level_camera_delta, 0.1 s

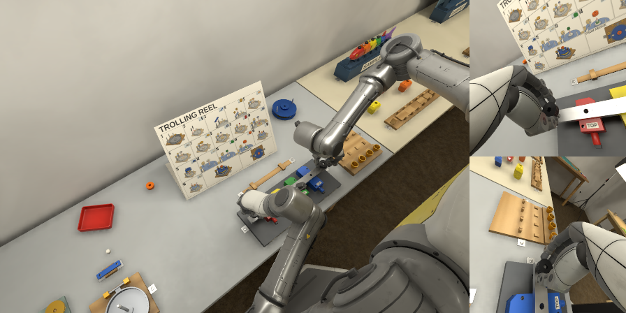R 326 875 596, 0 100 0, 98 0 22, 25, tips 15 28 134, 25 69 135, 7 69 136, -12 46 60. L 57 857 393, 0 100 0, 84 0 -54, 24, tips 15 -29 134, 27 -68 136, 7 -70 135, -12 -47 60. Base. Camera 952, 0 81 58, 100 1 0

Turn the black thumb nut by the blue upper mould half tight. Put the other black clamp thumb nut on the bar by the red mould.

R500500500500500500485t499515496i499493498m500494498 L500501500500500500485t500479494i497511497m499510496r500501500 B500500500
